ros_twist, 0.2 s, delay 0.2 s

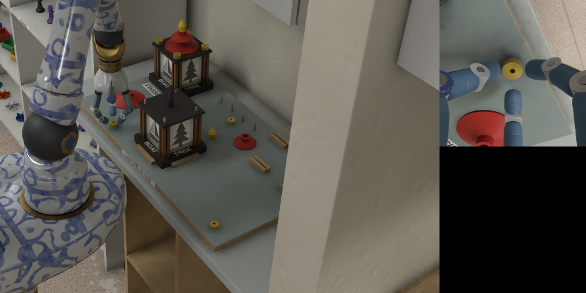R 326 231 51, 0 0 -100, -51 86 0, 28, tips 0 -22 147, 19 11 146, -19 11 147. Base. Camera -397 -1144 1173, 49 62 -62, 81 -58 5

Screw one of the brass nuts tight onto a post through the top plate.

twist: {linear: {x: 0.001, y: -0.002, z: -0.026}, angular: {x: 0.00, y: 0.00, z: 0.00}}
gripper: {position: 0.028}
thumb: {thumb_x: 0.000, thumb_y: 0.000, thumb_z: 0.000}
index: {index_x: 0.000, index_y: 0.000, index_z: 0.000}
middle: {middle_x: 0.000, middle_y: 0.000, middle_z: 0.000}
cmd_vel: {linear: {x: 0.000, y: 0.000}, angular: {z: 0.00}}
